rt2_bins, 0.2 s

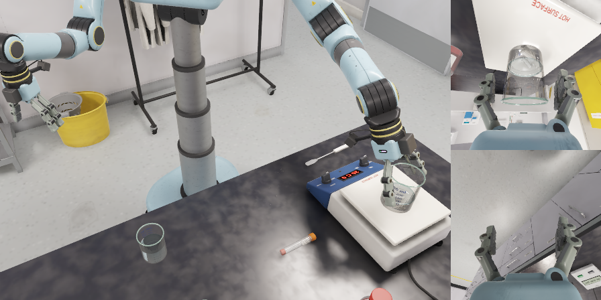R 516 -241 160, 0 0 -100, 0 100 0, 104. L 486 712 148, 22 46 -86, -89 45 1, 104. Camera 1155 505 805, -71 -23 -67, -29 96 -2

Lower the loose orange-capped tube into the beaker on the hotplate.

0 128 128 128 128 128 128 0 124 119 147 128 128 128 0
